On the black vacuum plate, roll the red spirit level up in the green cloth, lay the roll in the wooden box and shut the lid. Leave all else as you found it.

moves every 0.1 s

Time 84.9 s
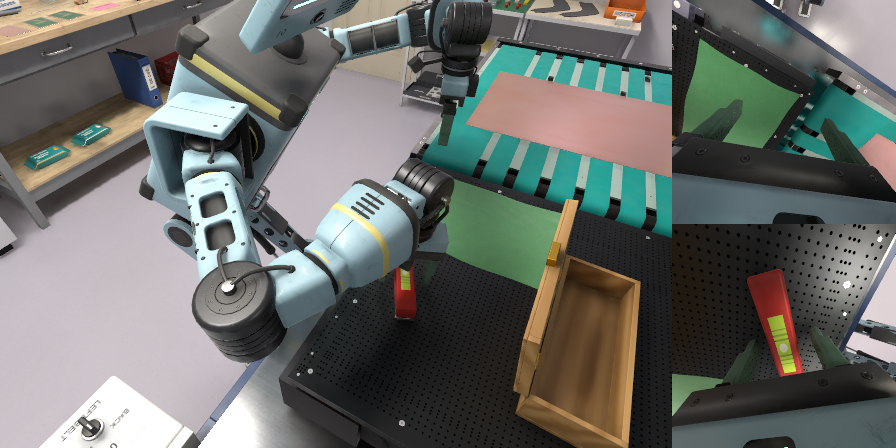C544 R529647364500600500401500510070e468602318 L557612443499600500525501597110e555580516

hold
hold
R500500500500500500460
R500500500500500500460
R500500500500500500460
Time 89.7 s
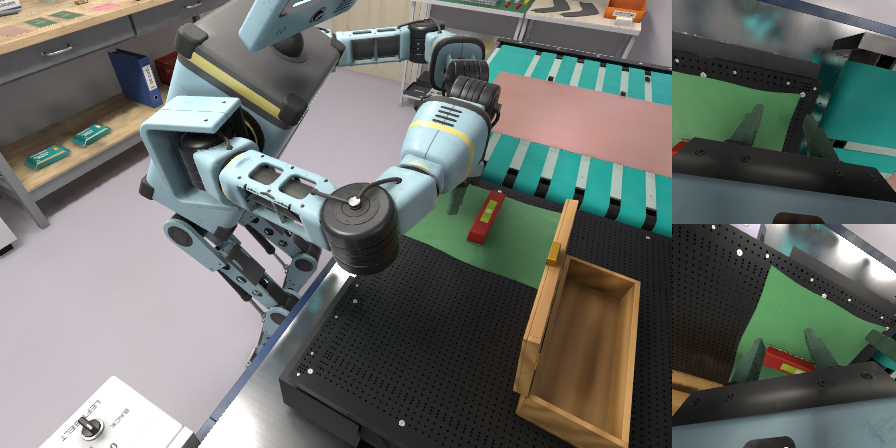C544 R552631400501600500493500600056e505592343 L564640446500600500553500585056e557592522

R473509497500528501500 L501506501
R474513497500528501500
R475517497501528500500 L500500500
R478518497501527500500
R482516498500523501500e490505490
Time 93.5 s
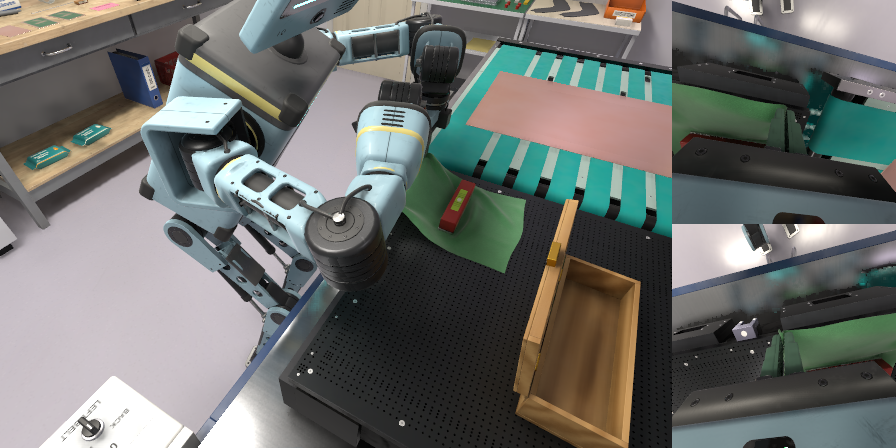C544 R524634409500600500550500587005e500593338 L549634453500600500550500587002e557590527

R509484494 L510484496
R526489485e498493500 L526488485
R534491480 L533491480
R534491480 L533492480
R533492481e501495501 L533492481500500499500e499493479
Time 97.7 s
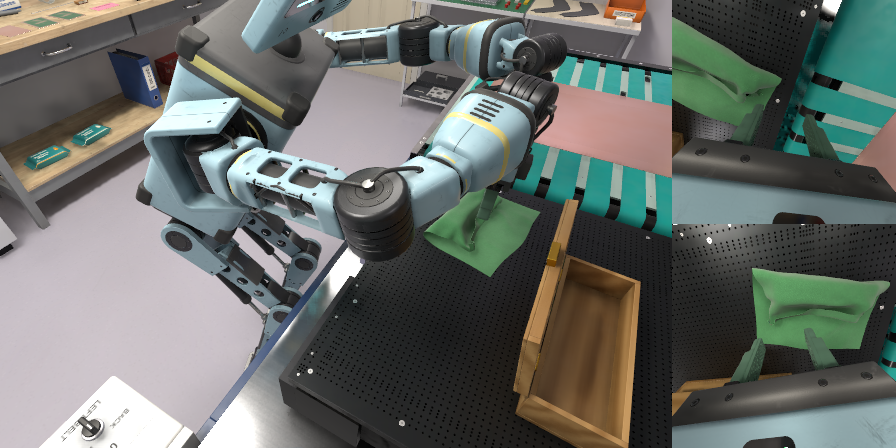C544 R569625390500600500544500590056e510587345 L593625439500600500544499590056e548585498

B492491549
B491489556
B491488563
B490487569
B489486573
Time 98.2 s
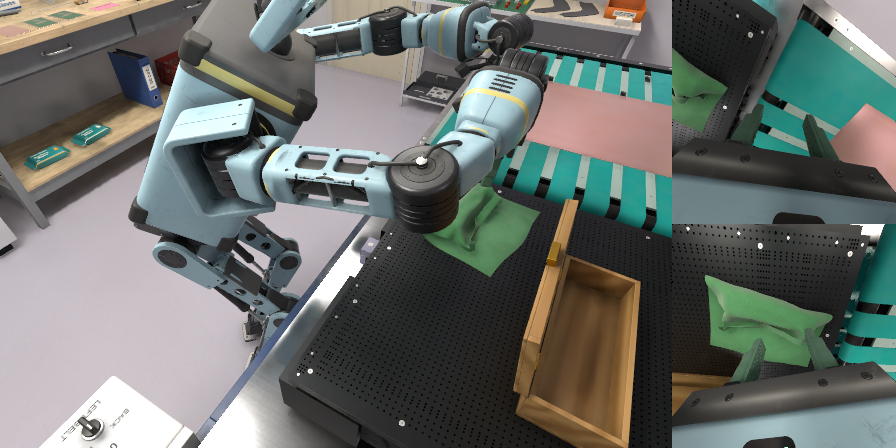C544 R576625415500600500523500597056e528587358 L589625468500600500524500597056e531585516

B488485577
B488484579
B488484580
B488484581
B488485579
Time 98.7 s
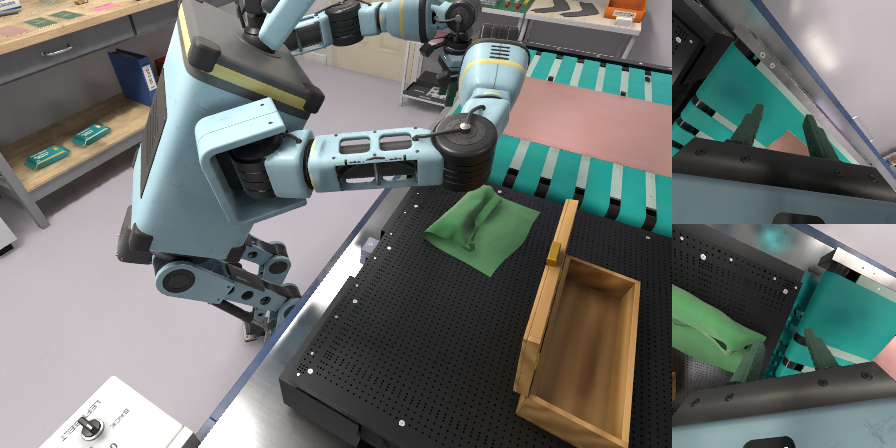C544 R576625454500600500490500600056e547587382 L570625508500600500491500600056e503585533

B489485577
B489486574
R501500500501500500500 B489486570
R500500500 B490488564
B491489558
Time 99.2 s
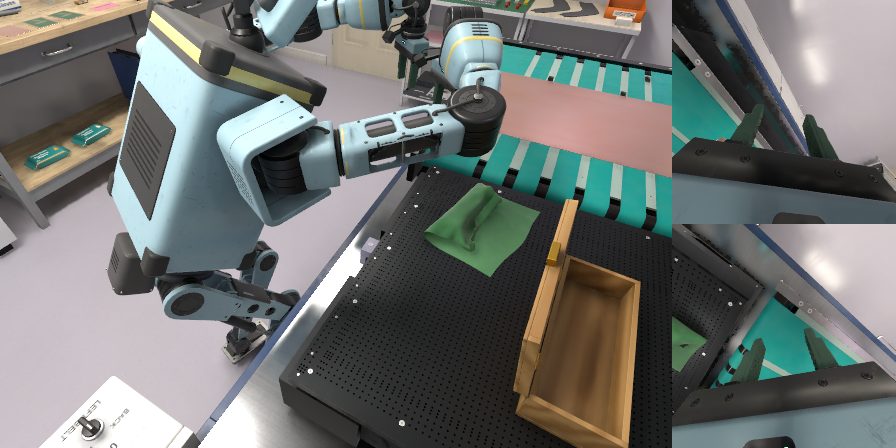C544 R567625481500600500466500594056e558587407 L549625532500600500467500594056e475585541

B493490551
B494492543
B495494534
B496495525
R500500500 B497497516
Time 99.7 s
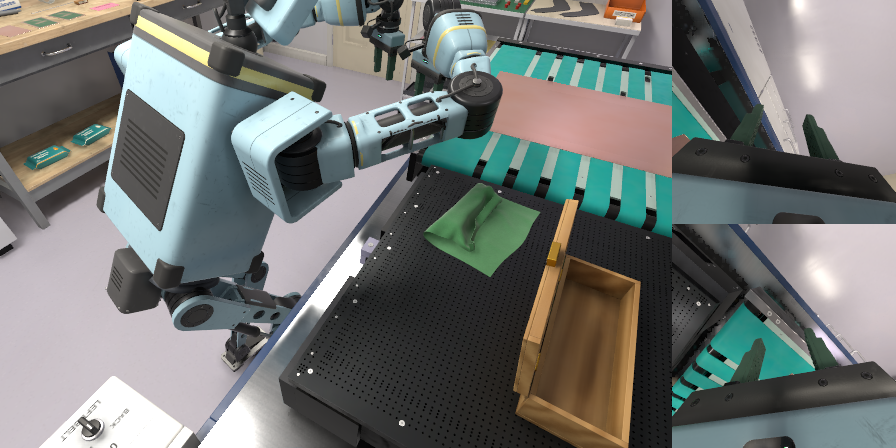C544 R558625497500600500452500588056e561587422 L532625545500600500452500588056e458585542

hold
hold
hold
hold
hold
R500497484500497500532
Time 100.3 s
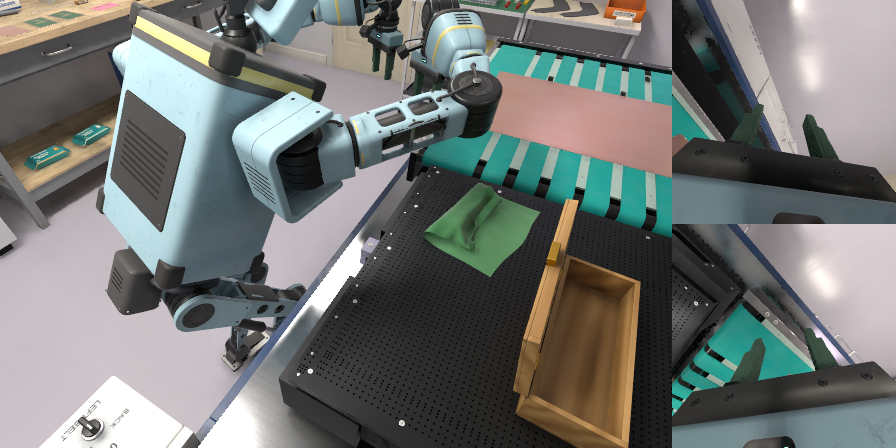C544 R558625498500600500452500588056e561587423 L532625545500600500452499588056e457585542

R501494467500494500500
R503491453500493500500
R503491445500491500500e505493447
R502493442500490500500e501491442
R502494441500490500500e498498443
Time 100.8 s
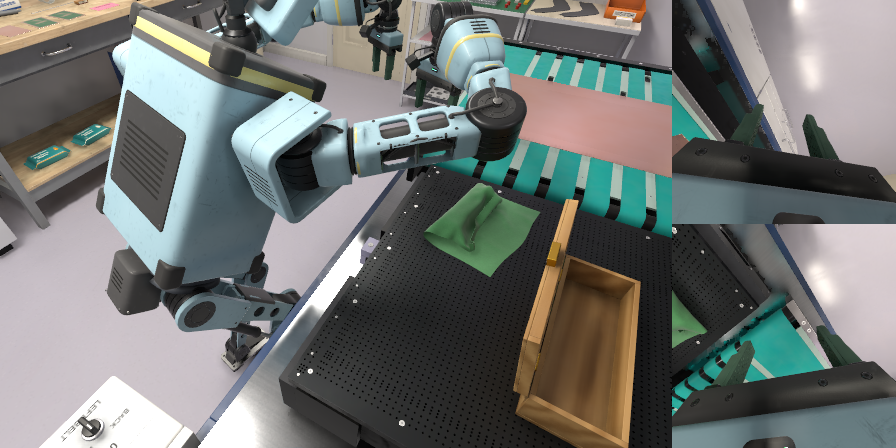C544 R559621473500600501439499579088e564586398 L532625545500600500452500588056e457585542

R502497440499490500500e495505444
R503498441499490500500
R502502441499490501500
R502503441499490500500
R503507442499490500500
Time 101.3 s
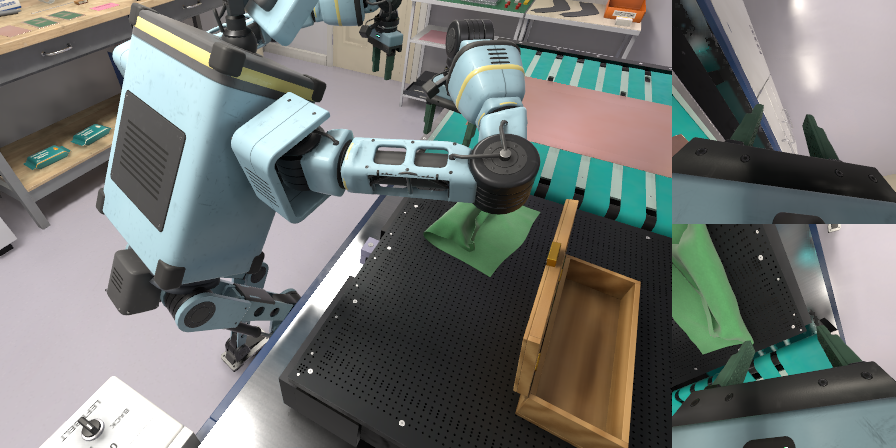C544 R561621441500600501425500567088e559591368 L532625545500600500452500588056e457585542

R503511443499490500500
R502515443500490500500
R502518446500490500500
R502516455499492500500
R501512466499494500500
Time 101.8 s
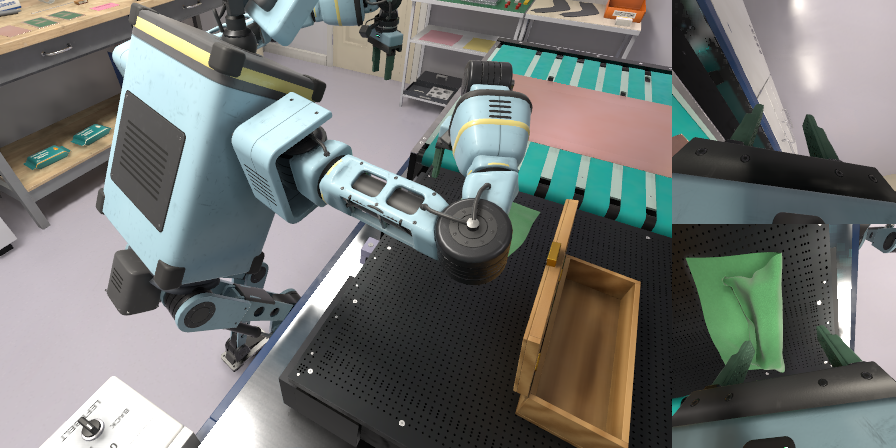C544 R562628414500600501415500553088e542599341 L532625545500600500452499588056e457585542

R501507482
hold
hold
hold
R508506505500506500500
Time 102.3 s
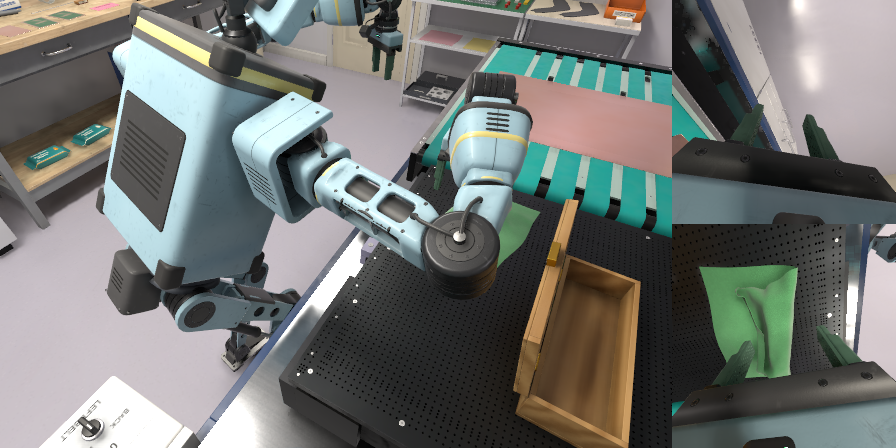C544 R562630407500600500413500550088e539600338 L532625545500600500452499588056e457585542

R515514509500513501500
R518520511500516501500
R516523509500514500500
R510524505500508500500
R503522502500503500500
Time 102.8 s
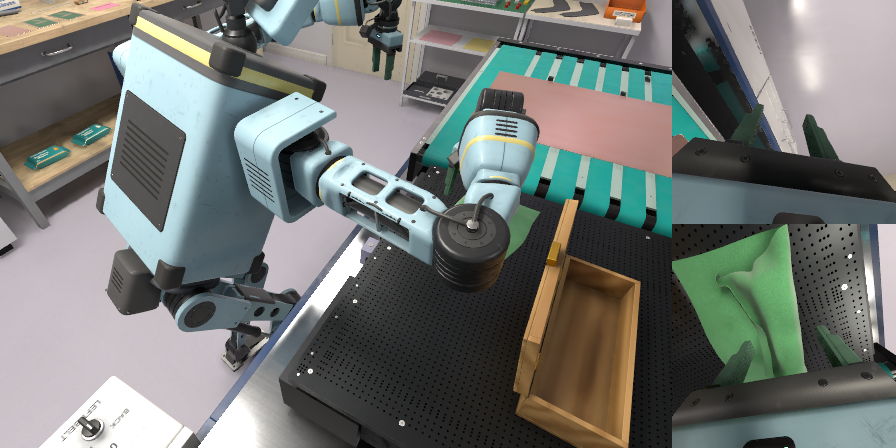C544 R570641411499600500426500568088e542600341 L532625545500600501452499588056e457585542

R500514500
R500505500
hold
hold
R500500500500500500460
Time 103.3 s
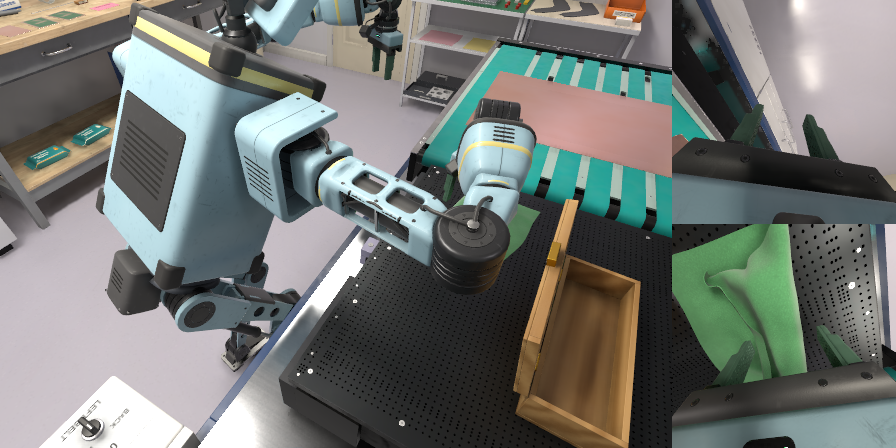C544 R570644412499600500427500568088e542600341 L532625545500600500452499588056e457585542

R500500500500500500460
R500500500500500500460
R500500500500500500460
R500500500500500500460
R500500500500500500490
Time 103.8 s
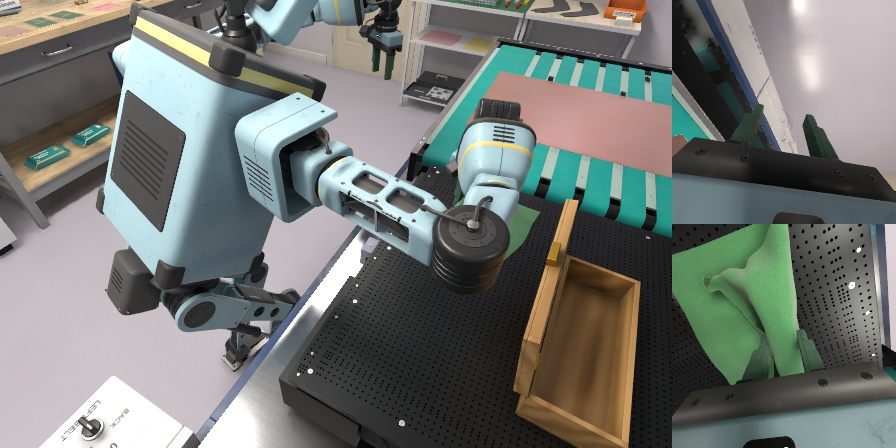C544 R570644412499600500427500568036e542600341 L532625545500600500452499588056e457585542

R500500500500500500490
R500500500500500500490
R500500500500500500490
hold
R500500500500501500500
R500500500500506500500
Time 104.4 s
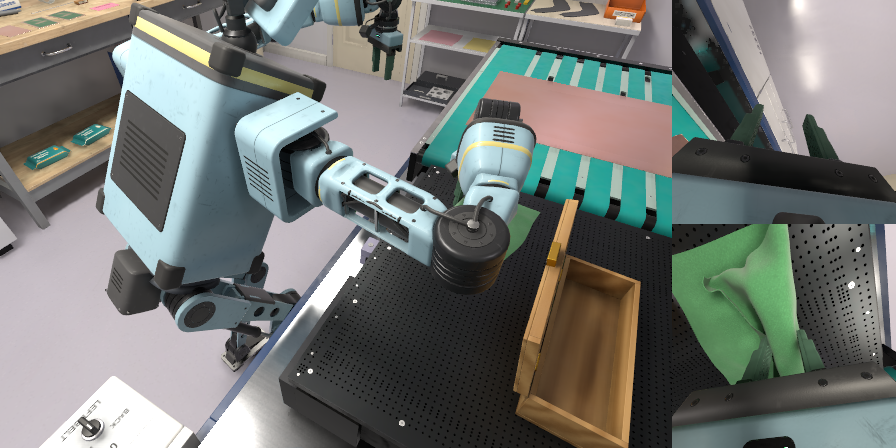C544 R570644412499600500428500570036e542600341 L532625545500600500452499588056e457585542

R500500501500513500500
R501500502500519500500
R501500502500522500500
R501500502500524500500
R500500502500524500500
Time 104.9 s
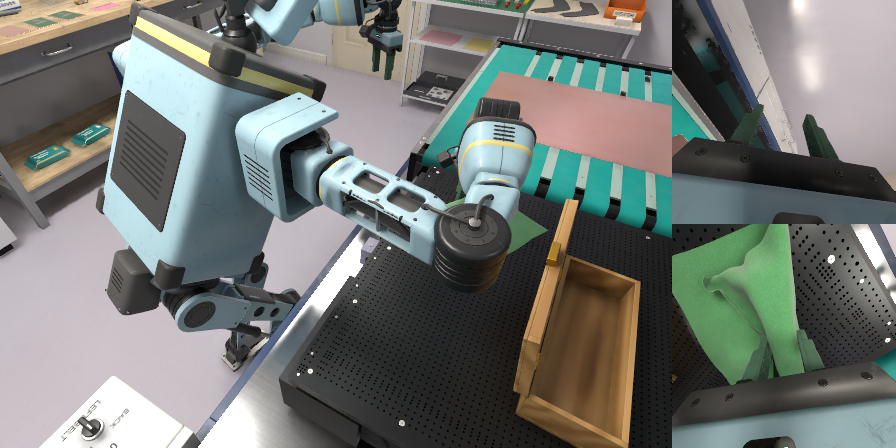C544 R570644413500600500459500591036e542600342 L532625545500600500452499588056e457585542

R501500502500524500500
R501500502500524500500
R501500502500525500500
R500500502500525500500
R500500502500524500500
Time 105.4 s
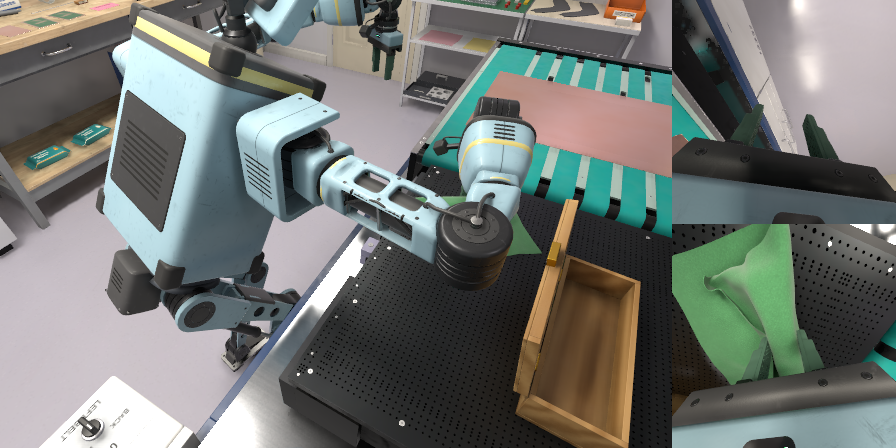C544 R570644414500600500504500600036e543600343 L532625545500600500452499588056e457585542

R500500502500523500500
R501500501500520500500
R501499501502515499500
R501497502511508496500
R500495502520502493500e472504472
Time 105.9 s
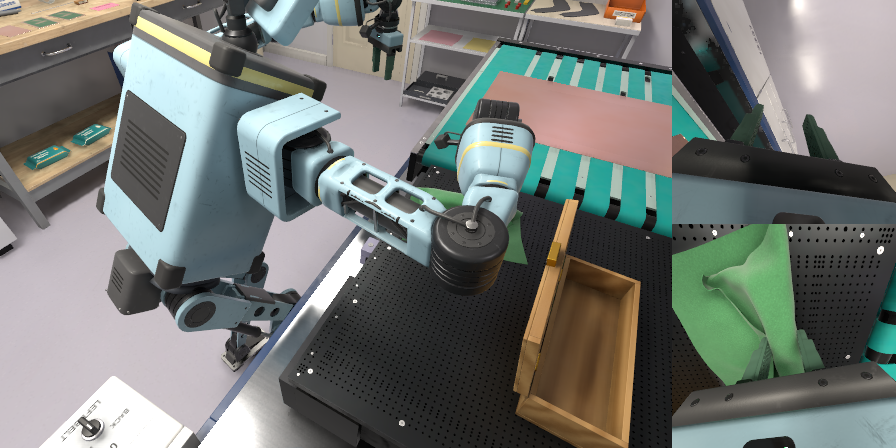C544 R571644415504599510531489595036e541599340 L532625545500600500452500588056e457585542

R500494502524500492500e463507468
R501494503525500492500e460509470 Le501500500
R501496503525500492500e459509473
R501497502525500492500e458512475
R501498501525500491500
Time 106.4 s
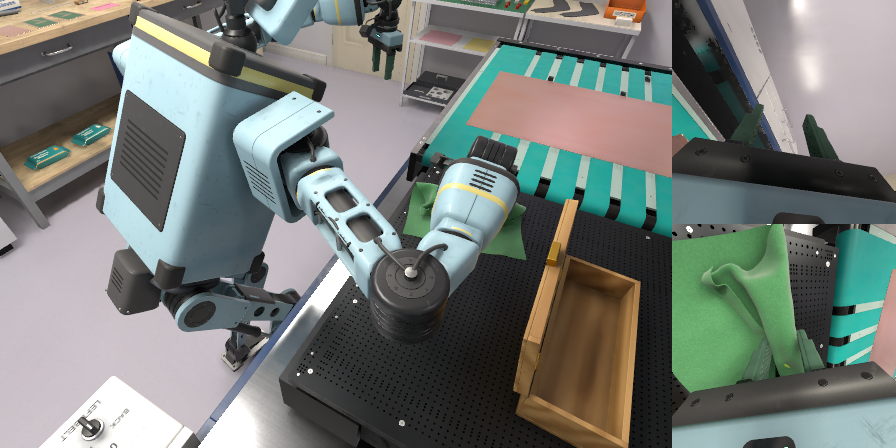C544 R571643416517585550526447581036e520604325 L532625545500600500452500588056e457585542

R500499501525500491500
R500500502525500492500e463521489
R501500502523500492500
R501500500514500495500
hold
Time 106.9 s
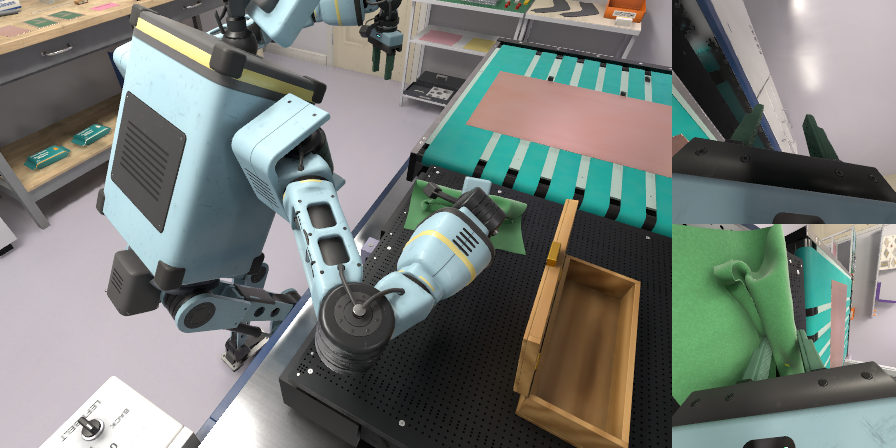C544 R572643417526555580517416552036e502614319 L532625545500600501452499588056e457585542

hold
hold
hold
R498498495500500500514
R496496489500500500508
R493495482
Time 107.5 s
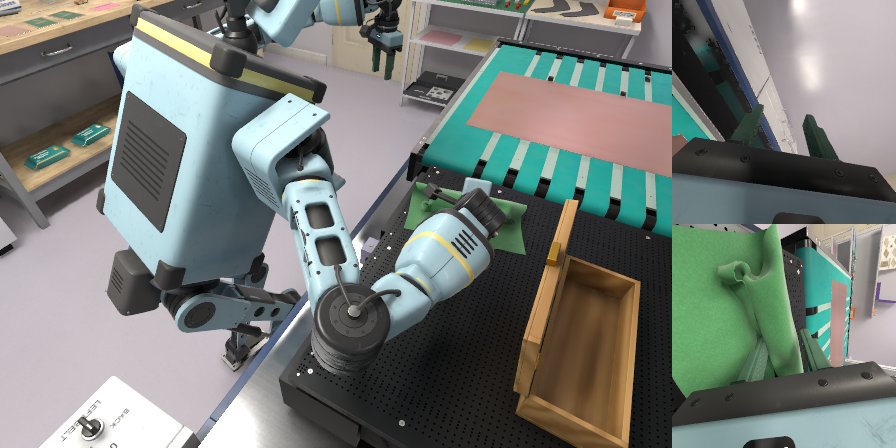C544 R571642415526555579517416552047e500615319 L532625545500600500452499588056e457585542

R493496480e479509498
R496497487
hold
R500501500500500500500
hold
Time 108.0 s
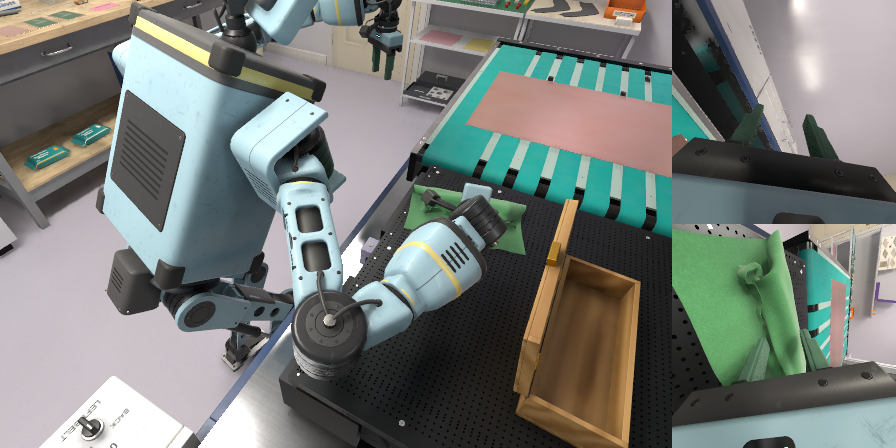C544 R569641409526555579517416552044e494617318 L532625545500600500452499588056e457585542

hold
hold
hold
R499489496492500503540
R498479494483500506540
R499487500477500507536
